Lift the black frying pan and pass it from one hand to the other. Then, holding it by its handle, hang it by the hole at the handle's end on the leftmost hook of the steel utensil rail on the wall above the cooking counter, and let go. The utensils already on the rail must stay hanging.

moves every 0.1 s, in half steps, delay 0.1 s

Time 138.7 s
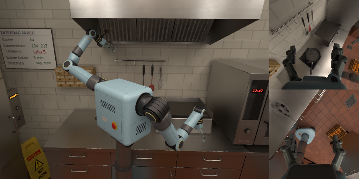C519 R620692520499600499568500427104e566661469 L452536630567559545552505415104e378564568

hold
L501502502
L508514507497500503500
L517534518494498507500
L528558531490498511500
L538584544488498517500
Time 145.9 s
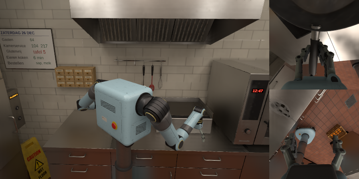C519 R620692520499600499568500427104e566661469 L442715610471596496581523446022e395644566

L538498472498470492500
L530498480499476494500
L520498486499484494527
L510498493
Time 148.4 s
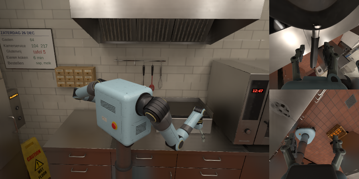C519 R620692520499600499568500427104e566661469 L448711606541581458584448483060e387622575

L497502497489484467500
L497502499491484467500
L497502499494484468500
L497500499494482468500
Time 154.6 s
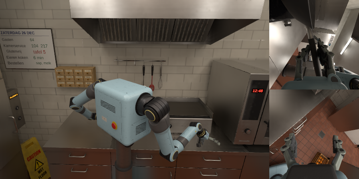C519 R651703517566574512559459431104e555670456 L452699605599508489509401509022e384637558

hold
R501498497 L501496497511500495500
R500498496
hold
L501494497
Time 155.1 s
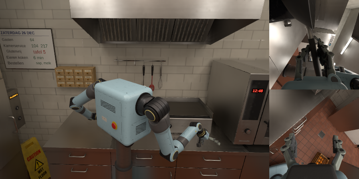C519 R651703517566574512559459431104e555670456 L452700605599508489508401508022e384637558

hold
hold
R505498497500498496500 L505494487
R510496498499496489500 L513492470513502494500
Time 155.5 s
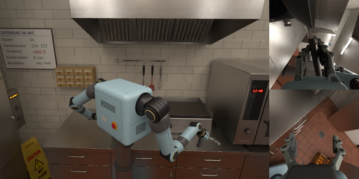C519 R651702517567573513559458431104e555670455 L452699605599508489509401508022e383636558

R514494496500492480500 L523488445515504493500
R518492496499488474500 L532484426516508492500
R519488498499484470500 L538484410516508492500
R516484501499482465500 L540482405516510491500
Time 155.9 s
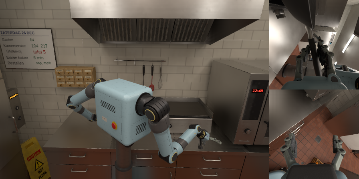C519 R654701517575564517557450435104e553671453 L457698594599507487507400504022e380633556

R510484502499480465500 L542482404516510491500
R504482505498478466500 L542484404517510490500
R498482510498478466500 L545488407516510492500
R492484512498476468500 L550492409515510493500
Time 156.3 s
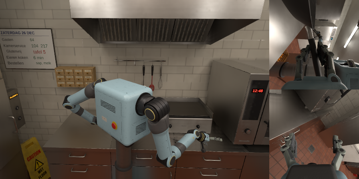C519 R656698518586542529551434445104e549674447 L467695573598505481504400497022e375631547

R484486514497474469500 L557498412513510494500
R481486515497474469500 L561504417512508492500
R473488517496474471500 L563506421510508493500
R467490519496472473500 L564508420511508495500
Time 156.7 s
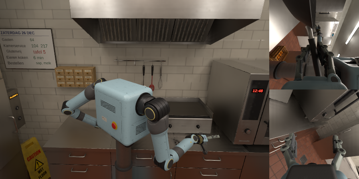C519 R653695521587527542546424454104e545675443 L478696558597504476503400496022e377637538

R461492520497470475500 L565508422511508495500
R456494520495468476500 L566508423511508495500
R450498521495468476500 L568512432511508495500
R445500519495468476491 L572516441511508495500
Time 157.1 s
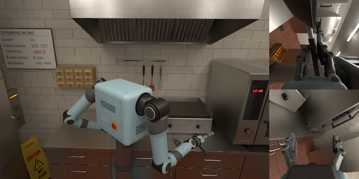C519 R644694526580514559540415466104e542676439 L491699542595504470503400496021e384649521

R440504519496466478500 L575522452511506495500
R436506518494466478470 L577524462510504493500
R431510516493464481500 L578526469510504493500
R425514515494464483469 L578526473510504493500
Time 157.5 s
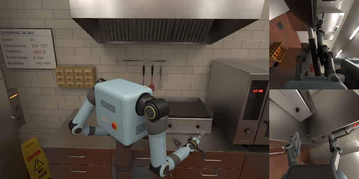C519 R632695529566505575533408477080e538676434 L507704532594504465503400496021e399660508

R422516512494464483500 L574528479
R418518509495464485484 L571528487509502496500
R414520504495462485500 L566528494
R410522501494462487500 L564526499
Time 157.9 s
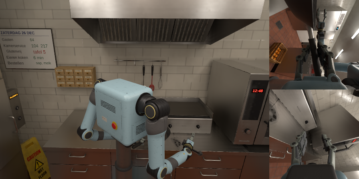C519 R613699532542501591525404490050e533676428 L523711528593505462503400495020e420669502

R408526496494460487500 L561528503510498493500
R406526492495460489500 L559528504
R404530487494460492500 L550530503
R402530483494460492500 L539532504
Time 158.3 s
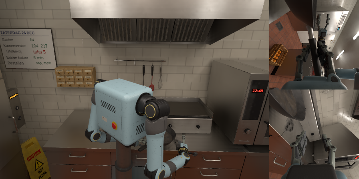C519 R594705530517503599520402500050e529676424 L535718529593504463502400495020e432673504

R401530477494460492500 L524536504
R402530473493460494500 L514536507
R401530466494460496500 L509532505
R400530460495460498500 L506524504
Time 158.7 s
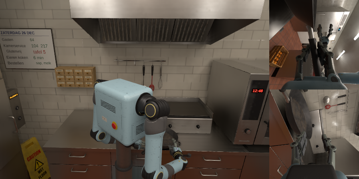C519 R574711525490507599514401509050e526675419 L539726530593504463502400495020e438675509

R401530453495460498500 L505512502
R402528450493460499500 L501504502499500498511
R405526447494460501500 L498498501
R411524444495462503500 L490498502504500498525
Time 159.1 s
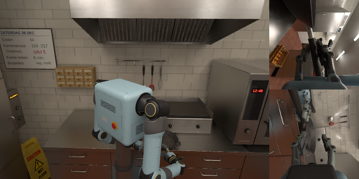C519 R556716517467511594511402516050e523674416 L540728530593504463503400497027e440675510

R426520450495468503500 L475496507
R445514461496474502500 L455492516502500499507
R468508477498484501500 L436480527
R485502491498492501500 L424466535
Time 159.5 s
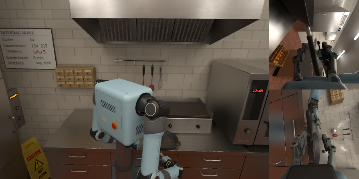C519 R542720507448513584509403521050e521673413 L533727532593504463503400495050e436675511

L423452538
L430448534
L448456526
L466470518
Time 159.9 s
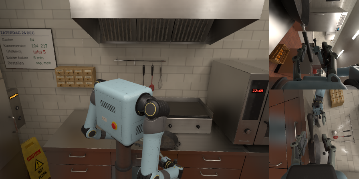C519 R541720507446514583508403522050e521673412 L518718540593505463503400495049e420671514

L484484509499500498500
hold
hold
hold
R500500500
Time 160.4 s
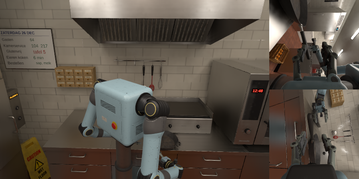C519 R541720507446514583508403522050e521673413 L515715542593504463502400495050e414669516

hold
L499500503
R498500501
hold
L500500500
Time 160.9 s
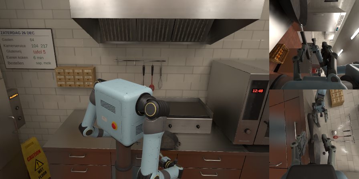C519 R541720507447514583508403522050e521673413 L515715542593504463502400495049e414669516

hold
R501500502
R493504508500498500500 L500500500
R483508516501496502500
R469516528502492504500
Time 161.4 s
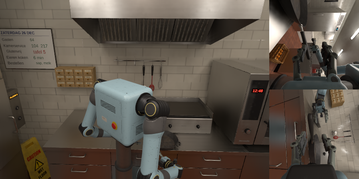C519 R540721508446514583508403521050e521673414 L515715542593504463502400495050e414669516

R458520537502488504497
R454520543502488504500
R457516542501490502500
R467510537
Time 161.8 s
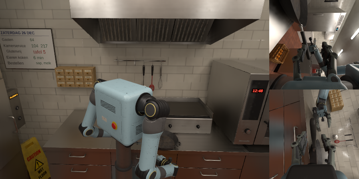C519 R532725515440511579510403521047e519675423 L515715542593504463502400495050e414669516

R473506532
R480504524500500500500
R488502517
R494500507500500500497
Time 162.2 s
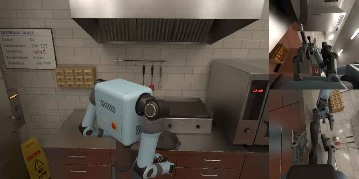C519 R527726521438510578510403520047e516675430 L515715542593504463502400495050e414669516

hold
hold
R500500500500500500460
R500500500500500500460
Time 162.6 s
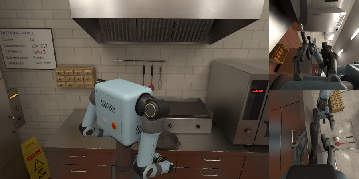C519 R526726522438510578510403520038e515675431 L515715542593504463502400495050e414669516

R500500500500500500462
hold
hold
hold
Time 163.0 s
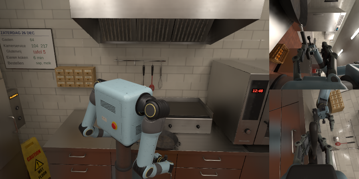C519 R526726522438510578510403520018e515675431 L515715542593504463502400495050e414669516

hold
hold
R504490500496500500500 L506492504505502496500
R511474499493500503500 L512484508510504493500
R518452501487500506500 L523472516517506488500
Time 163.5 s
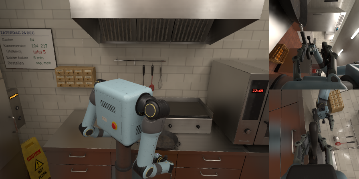C519 R526725522438510578511403521018e515675431 L515715542593503463501400494050e415670516

R525432502485500511500 L532464521522508486500
R528418505483500515500 L538456525527508481500
R531412506483500515500 L537454523529510478500
R532410512483500515500 L535452524529510478500
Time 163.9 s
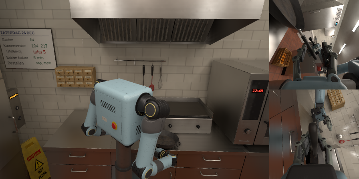C519 R532711523437516576520409536018e514675428 L522707547591499458489403477050e420672522

R533410518483500516500 L535450524529510478500
R533410524486500517500 L534450522530508480500
R537412527485500516500 L532450521530508480500
R538412529484500514500 L529450520529508478500
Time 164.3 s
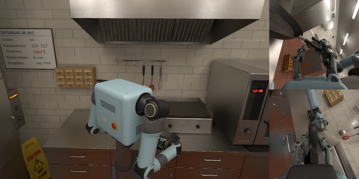C519 R538696526435520574530417548018e517675430 L529698551588496452474412461050e425673526

R536412530484500514500 L528448518529508478500
R537414532487502515500 L528448518529508478500
R537416532487502515500 L527448516529508478500
R533420529485502516500 L525450515529508478500
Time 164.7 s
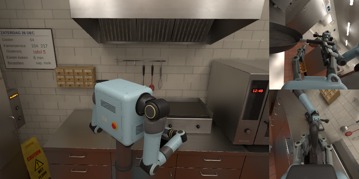C519 R547677533433523570540431560018e529676441 L535686556583493445457429444050e432674534

R531422523483504516500 L522450514529508478497
R527428521483508516500 L520448515529508478500
R525432517482508517500 L519448513529508478500
R525432517482508517500 L521448512529508478500
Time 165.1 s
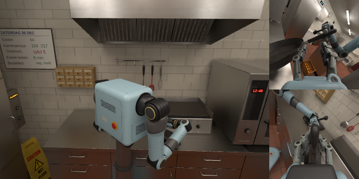C519 R552663538432525569549446568018e536675447 L540678559579493440446447435047e436674539

R525432517486508517500 L518450511529508478500
R525432517488510517500 L518448511529508478500
R525432517486510517500 L516450510529506478500
R525432515484508518500 L513448509529506478500
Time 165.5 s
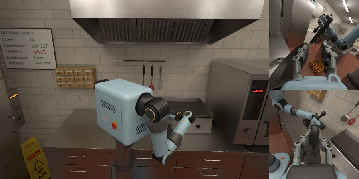C519 R558649542432527568561468573018e547672456 L544666562574495433434474429047e444673546

R523434516485508520500 L513450509529508478500
R519446513486508517500 L512452508528508480500
R516456510491506513500 L510456507527506481500
R509474505494504507500 L506466504519504485500
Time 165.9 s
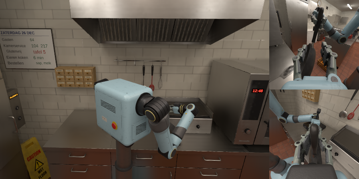C519 R562638545432527568567486573018e554669461 L547657564571498429429496430047e449672551

R503486501499502503500 L503476503513504490500
R500494500 L501488502506502495500
L500494500
hold
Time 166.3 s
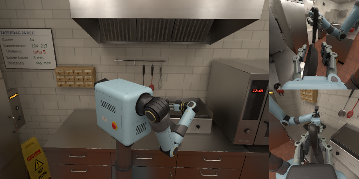C519 R564635545432526568569491572017e556668463 L548652565569500427428509432047e452671554

hold
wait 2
R497494497
L497498497
hold
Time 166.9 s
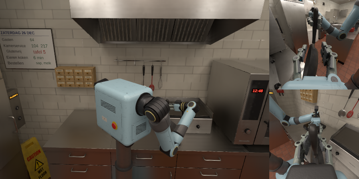C519 R564635546432526568569491572017e556668463 L548652565569500427428509432047e452671554

hold
L499500498
hold
L504500494
L512500483502498499500
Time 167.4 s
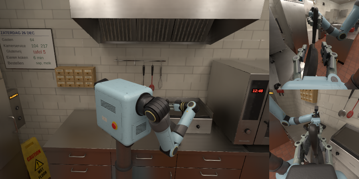C519 R564635545432526568569491572017e556668463 L548652565569500427428509432047e451671554

L529502467501496497503
L546506451503494497500
L554506440503494497500
L556504439502494499500
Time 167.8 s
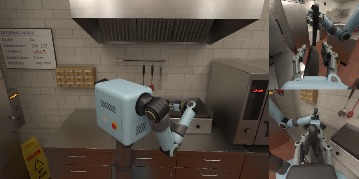C519 R563635546432526568569491572017e556668463 L555653557571500429430511430050e456673547

L549504449502496499497
L542502457
L532500468500498500496
L520498477
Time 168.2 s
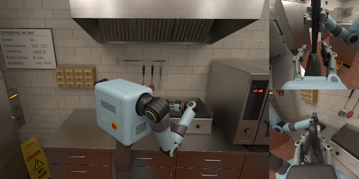C519 R564635545432526568569491572017e556668463 L565654547572500431431512428046e467673534

L511500486
hold
hold
hold
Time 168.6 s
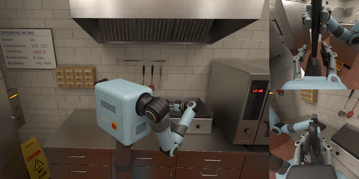C519 R564635545432526568569491572017e556668463 L568654545573500431432512428046e470673530

L497498499500500500460
L499498498500500500460
L499498498500500500460
L500498500500500500468
hold
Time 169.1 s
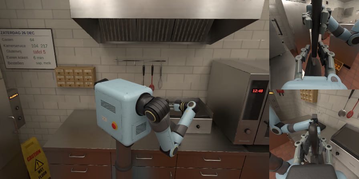C519 R564635545432526568569490572017e556668463 L568654544572500431432512428017e470673530

L498498501500500500500
hold
hold
hold
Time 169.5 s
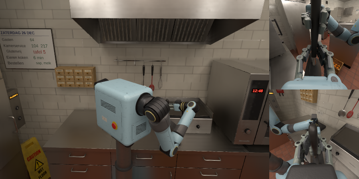C519 R564635546432526568569491572017e556668463 L567654544572500431432512428017e470673531

hold
R498496496502500499507
hold
R498500496500500500525
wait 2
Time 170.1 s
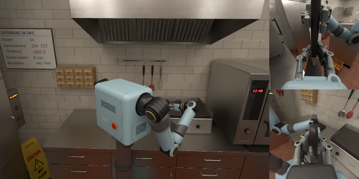C519 R564635545432526569569490572030e556668463 L567654545572500431431511428017e470673531

hold
hold
hold
R503498497500500500507 L499496498
R510494489
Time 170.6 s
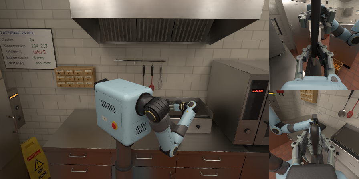C519 R564635545432526568569491572042e556668463 L567654545572500431432511428017e470673531

R523488474 L498494501
R541480455 L495490509500498500500
R552464450505498496500 L489480525496490502500
R551446461511498491500 L480468549494482505500
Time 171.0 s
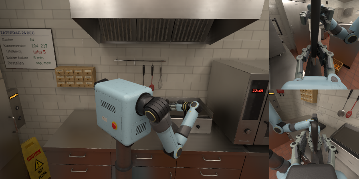C519 R568633541432526569569491572050e563667457 L567654546573500431432511428017e469673531

R537428485517498485500 L471456571492476506500
R520410511523498478500 L464446589488474508500
R508398523528496474500 L461440597484472508500
R503394525531496472500 L464440598482474508500
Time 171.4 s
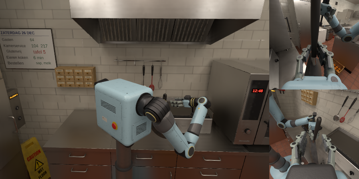C519 R577619536434525570566476571050e577660454 L562646559582501443443502418017e460674541

R500394520531496472500 L465442597482476508500
R498392514530496473500 L466442595479476507500
R493392510530496473500 L465440597477476508500
R487392506530496473500 L464442598476478509500
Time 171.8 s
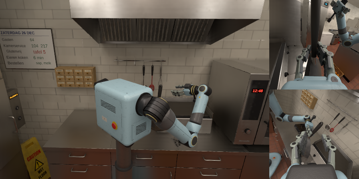C519 R578598541436523573557450565050e585650465 L555635579591500458458487410017e446669559

R482392504531496472500 L464442598476478509500
R480392500530496473500 L464442598473478508500
R476394496530496473500 L463442596472478506500
R473394490530496473500 L461442597472478506500
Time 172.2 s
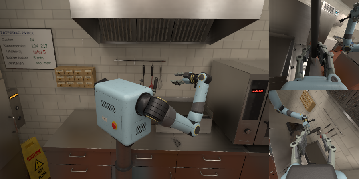C519 R575576542438520576543428554050e590637475 L547624599596500472474469409017e433658574

R467396486530496473500 L459442598469478505500
R464398484530496473500 L456442597469478503500
R460400481530496473500 L456442597469478503500
R458402475530496473500 L456442595467480504500
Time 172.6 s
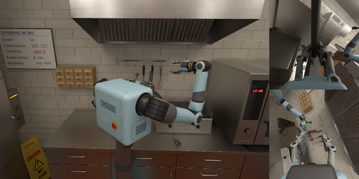C519 R568552540440516578523410536050e595619485 L538612622599500488489448415017e420641587

R454404473529496471500 L453440594466480502500
R451408470529494471500 L450440591465478501500
R447410467529494471500 L445440591464478499500
R443414462530496473500 L442438590463478497500
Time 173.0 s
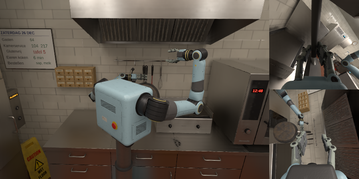C519 R560535535440513579506402520050e596607489 L529602638600500499500433426017e415632591

R440416459530496473500 L441438587463480497500
R438420456529496471500 L437438584463480495500
R436424452529496471500 L434438581464480494500
R434428451529494471500 L429438576464480493500
